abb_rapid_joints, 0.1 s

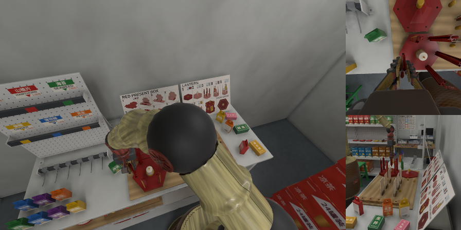R joints -46 8 35 98 0 39 34, 389 367 170, 0 -1 -100, 20 -98 1, 14. Torso joints 256. Camera 54 189 944, 66 -8 -75, -11 -99 0
MoveAbsJ [-45.7,8.1,34.9,97.7,-0.3,39.3,34.3], vmax, fine, tool0;
g_MoveTo 14.3;
Set_torso [255.6];

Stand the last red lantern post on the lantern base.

MoveAbsJ [-45.6,8.9,35.7,97.6,0.0,37.6,34.1], vmax, fine, tool0;
g_MoveTo 7.4;
